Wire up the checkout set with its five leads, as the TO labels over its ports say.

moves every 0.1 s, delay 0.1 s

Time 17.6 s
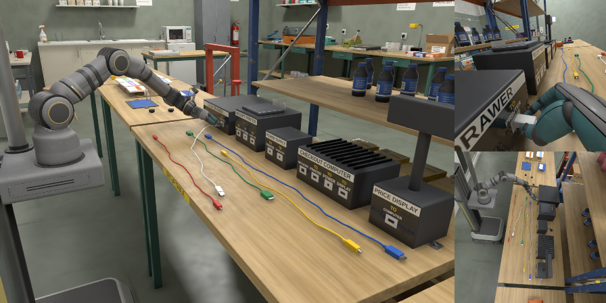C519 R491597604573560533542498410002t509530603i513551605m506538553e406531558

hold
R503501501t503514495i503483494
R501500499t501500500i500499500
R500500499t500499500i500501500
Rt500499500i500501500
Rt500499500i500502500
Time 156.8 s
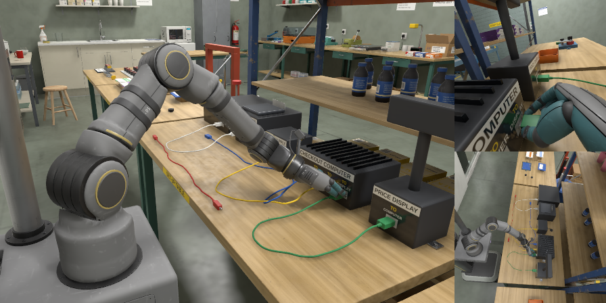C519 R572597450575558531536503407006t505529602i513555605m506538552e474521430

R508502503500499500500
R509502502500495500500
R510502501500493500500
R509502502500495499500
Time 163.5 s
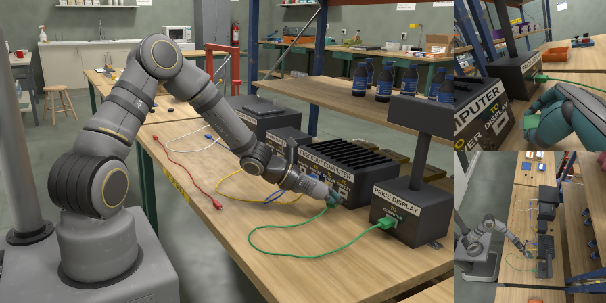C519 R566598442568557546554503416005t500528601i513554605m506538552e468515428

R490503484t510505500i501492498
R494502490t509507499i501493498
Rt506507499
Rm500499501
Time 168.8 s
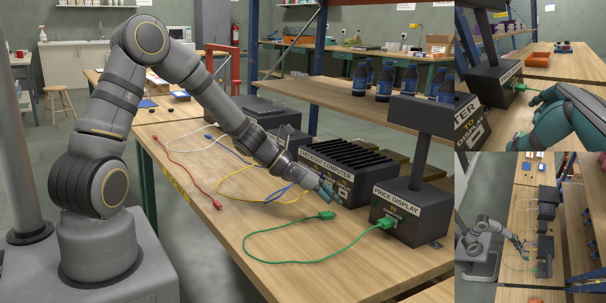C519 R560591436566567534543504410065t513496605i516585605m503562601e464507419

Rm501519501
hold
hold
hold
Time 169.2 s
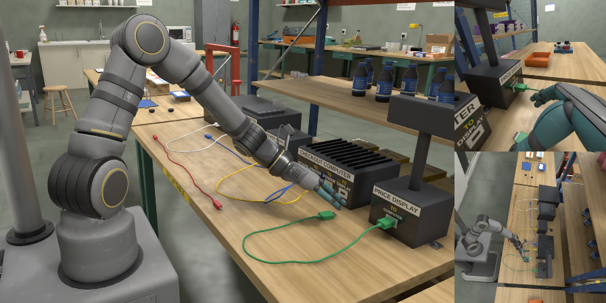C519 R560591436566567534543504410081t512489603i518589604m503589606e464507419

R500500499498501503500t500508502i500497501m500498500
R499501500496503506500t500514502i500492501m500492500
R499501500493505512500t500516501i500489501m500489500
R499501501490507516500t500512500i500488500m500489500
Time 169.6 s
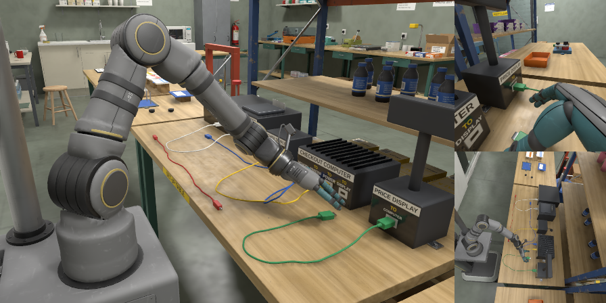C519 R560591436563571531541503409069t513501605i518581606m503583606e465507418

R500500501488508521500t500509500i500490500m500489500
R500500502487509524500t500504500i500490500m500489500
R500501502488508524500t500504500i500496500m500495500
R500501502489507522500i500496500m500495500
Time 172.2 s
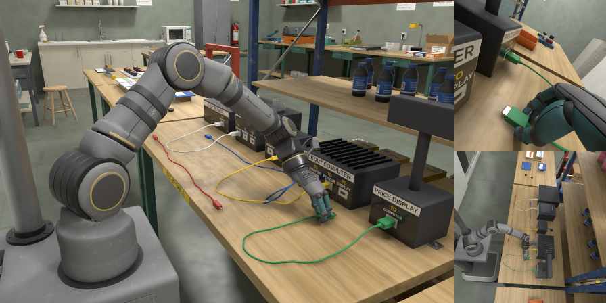C519 R558604436529596503526495404020t513523605i517555605m504555605e479519424

Rm500496501
Rm500496501
Rt500503500i500498500m500501500
Rt500512497i500493498m500498498
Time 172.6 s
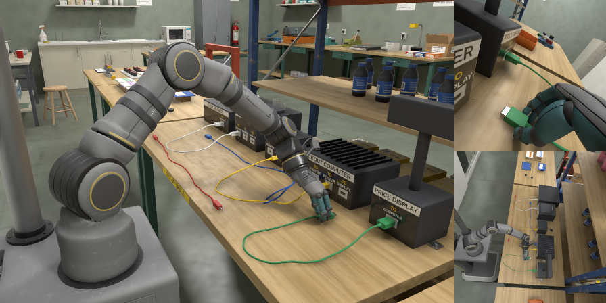C519 R558604435529596503526495404020t513522605i517556605m504552606e479519424

Rt501521493i500487496m500495497
R501499500t502525491i499483494m500492497
R501489500t502519493i499485495m500495498
R500476500500499500500t502515495i499487496m500498499
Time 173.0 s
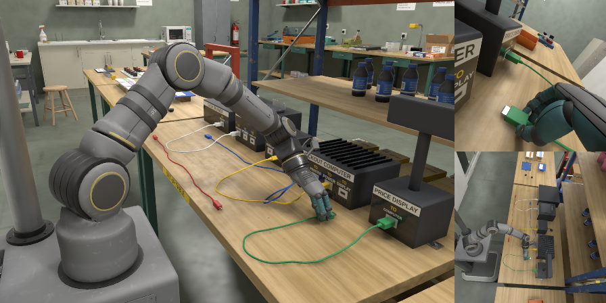C519 R558604436529596503526495404013t512526604i517555605m504550604e479519424

R496460502500497500500
R491452504500495500500
R488465512500494500500
R489485519500494500500
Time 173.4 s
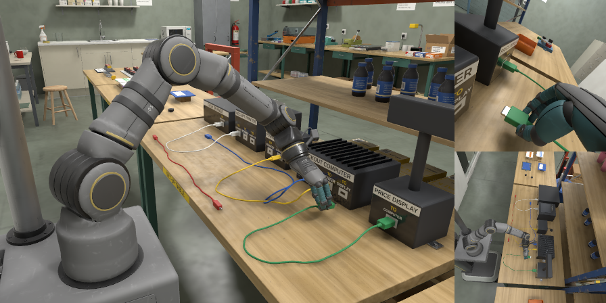C519 R557593437529596504529495404014t512526604i517555605m504550604e475513420

R497506521500495500500
R507516518500496500500
R513517512
R513514507e508514511
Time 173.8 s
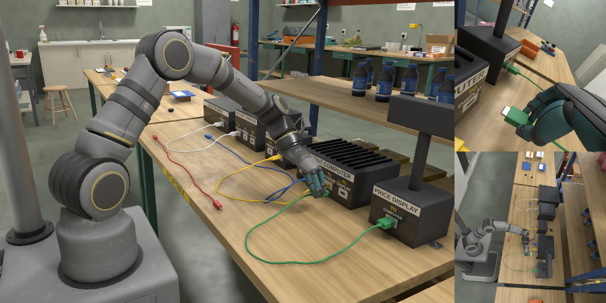C519 R556594443529596505534495406014t512526604i517555605m504550604e476515422

R509509504
hold
hold
hold
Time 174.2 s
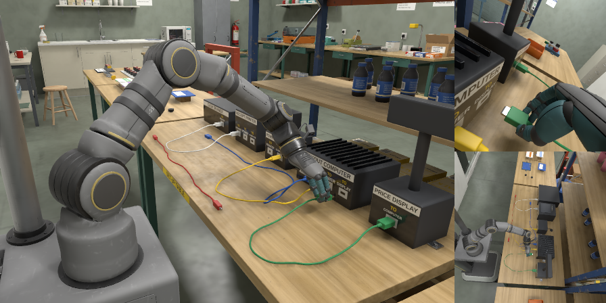C519 R559597444529596506535495406014t512526604i517555605m504550604e477518424

Rt503515495
hold
R501500500
R505500502501501500500
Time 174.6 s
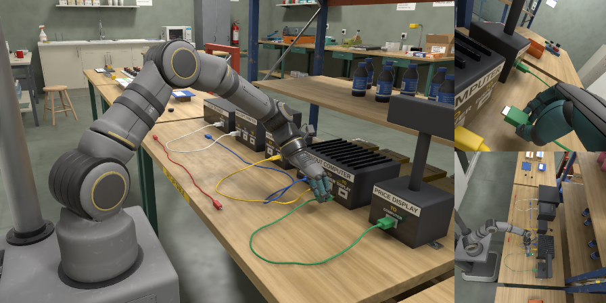C519 R559597444529596506535495406014t513526604i517555605m504550604e477518424

R509500504501502500500
R512500505501503500500
R513500506500503499500
R512500506500503499500
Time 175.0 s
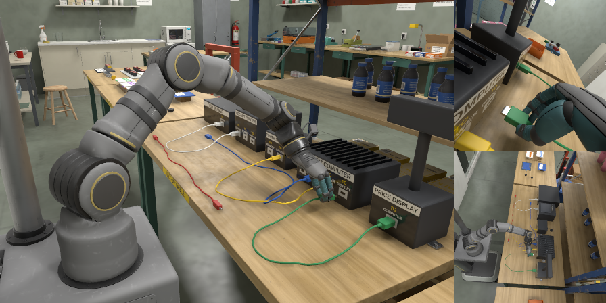C519 R562597446529595506532496405014t513526604i517555605m504550604e479520425

R510500505
R508499504
R506499502500501500500
R505499501
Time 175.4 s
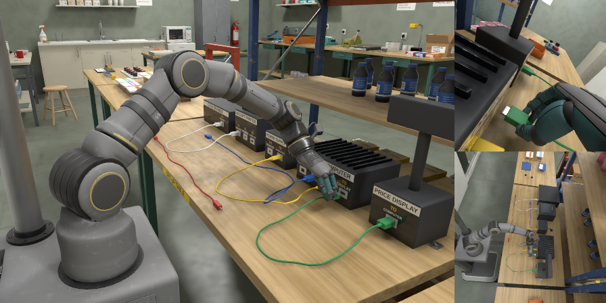C519 R564597447530595505531495405014t513526604i517555605m504550604e481523427

R504499501
R504500502
R505500502
R505500502
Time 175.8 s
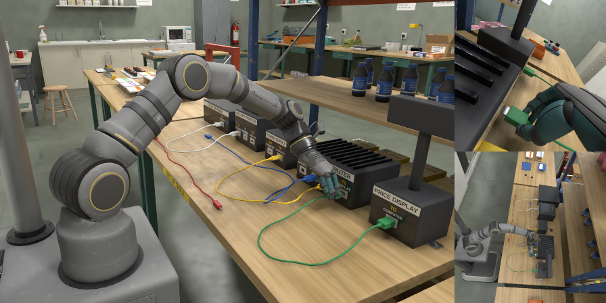C519 R565597448530595505530495405014t513526604i517555605m504550604e482524427

R505500503
R505500504
R506500505t504517495i500485495m500497499e507505498
Rt504519493i500483494m500496498
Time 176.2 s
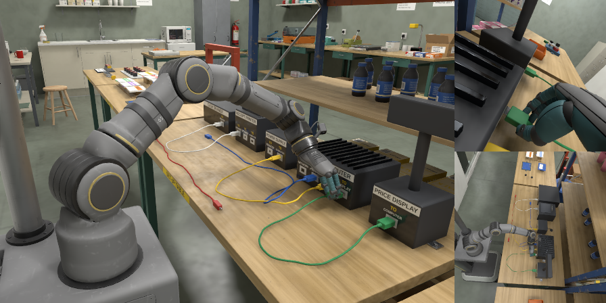C519 R566597448530595504530495405014t512526604i517555605m503550604e483526427

Rt505521492i500482493m500495498
hold
hold
hold
R506501503501498499500t506527487i498477490m501492497
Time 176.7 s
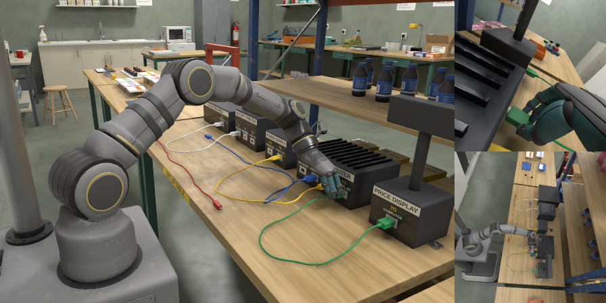C519 R566597449530595504530495405013t512527604i519555605m503550604e485526427

R507501504501496499500t506529486i498476489
R509501505501494499500i497475489
R509500506500494499500t505531484i496476490m501491496
R511500507500494499500
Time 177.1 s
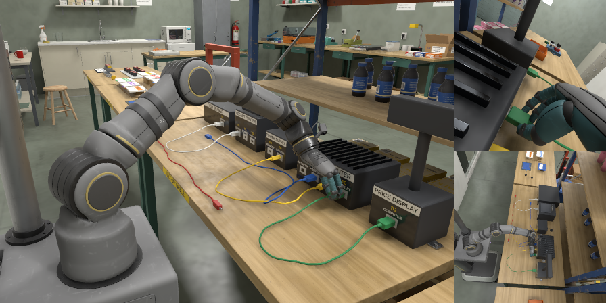C519 R567597449530595505532495405012t512528604i520555605m503550604e485526426

R511500507
R511499506501496499500
hold
hold
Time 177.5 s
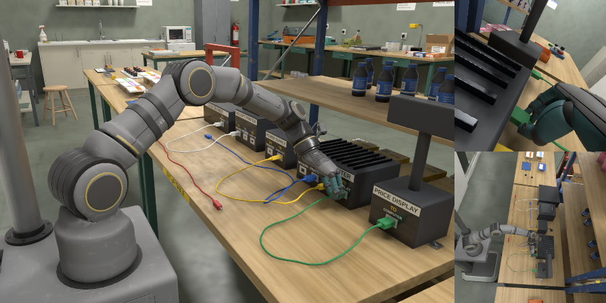C519 R568597449529595505535494407012t511529603i515556606m502551604e485526426

hold
hold
R507499506
hold
R508498507
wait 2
R508498507
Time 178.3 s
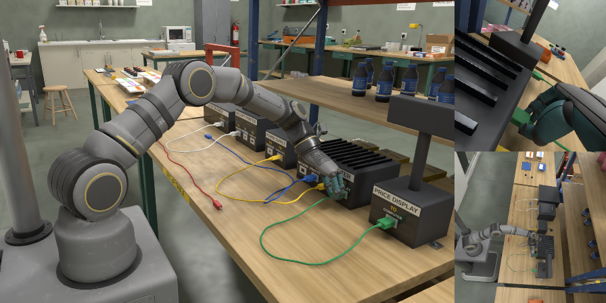C519 R568597449529596505536494407012t510529603i515557606m502551604e485527426

hold
hold
R504499503t506529485m502489496
R501500500t505520492i502480493m502494498
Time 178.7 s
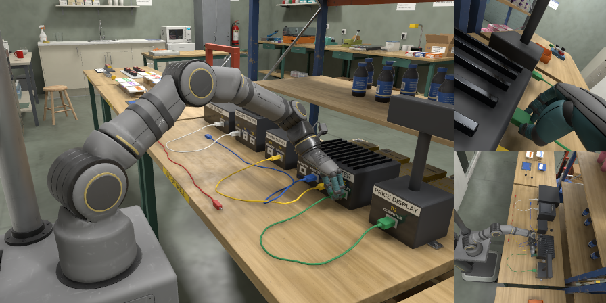C519 R568597449529596505536494407012t510529603i515557606m502551604e485527426

R500500499t503501499i502495498m501505500
Rt503487501i502506499m501512501
Rt502485501i501508499m501514501
Rt502484501i501508499m501514501
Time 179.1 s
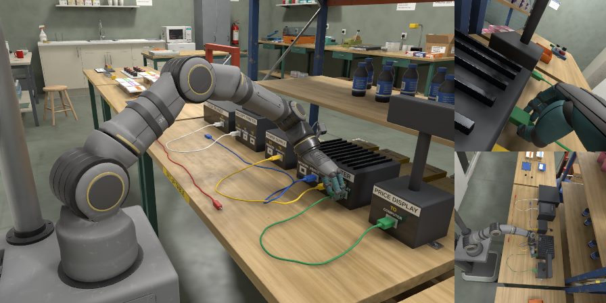C519 R568597449530595507537495407027t512521604i517561605m503560605e484525426

Rt500492501i501505501m501507501
Rt500498500i500501500m500501500
hold
Ri500499500m500498500
R496495497t500499500i500501500m501500500
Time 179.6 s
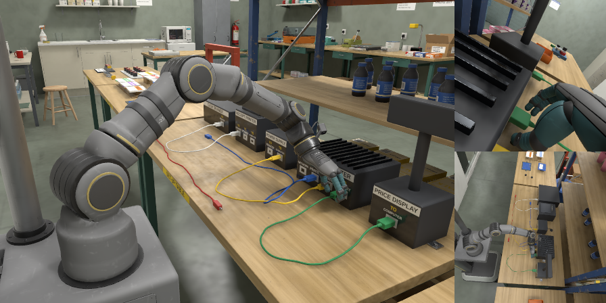C519 R568597449530595507537495407039t513514604i518565605m503565605e484525426

R490488494m500501500
R482480494500497500500m500501500
R474475496500490500500
R469475504500482501500
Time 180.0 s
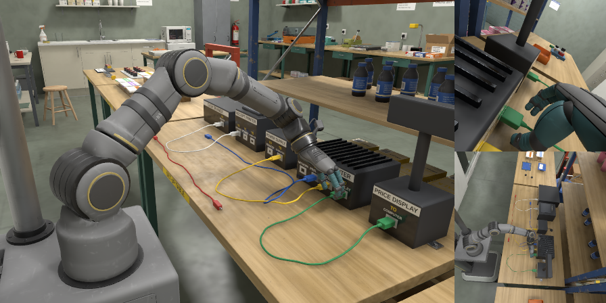C519 R564593448530595508539495408041t513513604i518566605m503566605e480519423

R466478513500475501500
R467483522500470501500
R470489528500467500500
R474493531500465500500
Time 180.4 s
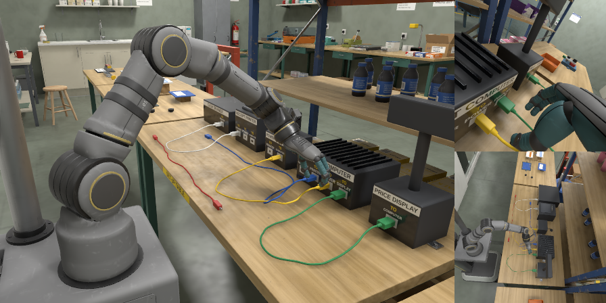C519 R554587453526595516563495423041t513513604i518566605m503566605e472509417

R477496533500464500500
R479498533500464500500
R481499533500464500500
R481500533500464500500
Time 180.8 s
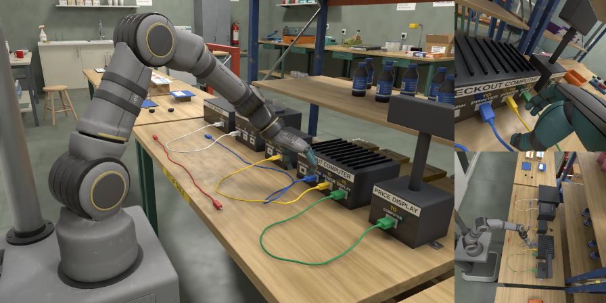C519 R547586463519595524587495451041t513513604i518566605m503566605e467505413

R482501533500464500500
R482502533500464500500
R482503533500465500500
R482504534500465501500
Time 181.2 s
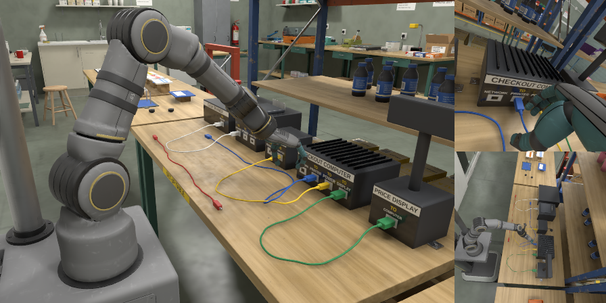C519 R541586474509595529599495487041t513513604i518566605m503566605e466504410

R481506535500465500500
R482507535500466500500
R482508534500468500500
R484508532500472500500
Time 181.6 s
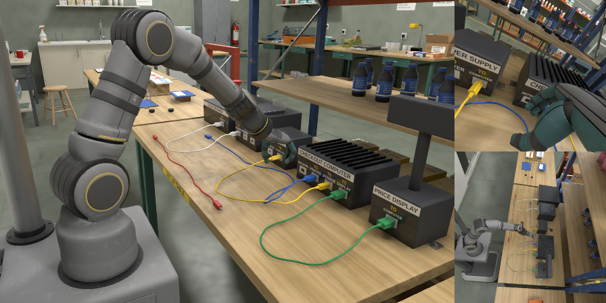C519 R535589484498596529597495522041t513513604i518566605m503566605e469504410

R485509528501476500500
R487508524501481500500
R489507520501486500500
R492505515500490500500
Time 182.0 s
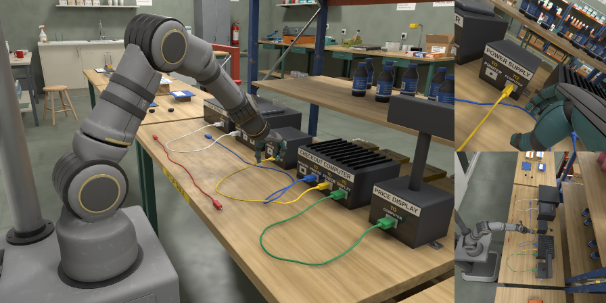C519 R530591492492595529590495543041t513513604i518566605m503566605e475507410

hold
hold
hold
hold
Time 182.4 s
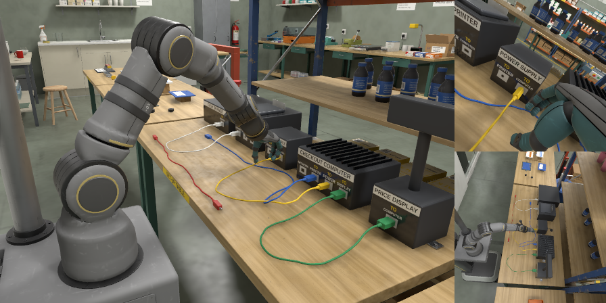C519 R529592495490596528588495548041t513513604i518566605m503566605e477508410

hold
B500502500
B500509500
B500519500
B500530500
